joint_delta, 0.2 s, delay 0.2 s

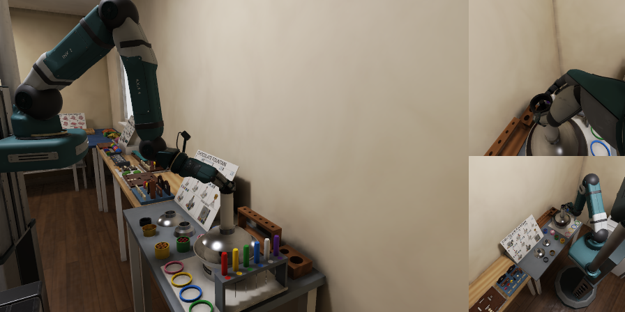R joints 25 44 131 -55 65, 558 -196 296, 75 25 -62, 31 -95 0, 28, tips 15 17 124, 15 76 126, 6 44 63. Torso joints 842. Base. Camera 325 -962 564, 31 92 -22, 95 -32 0

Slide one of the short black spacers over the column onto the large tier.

R500521494486500485t501517497i502483497m500500500 B500500500
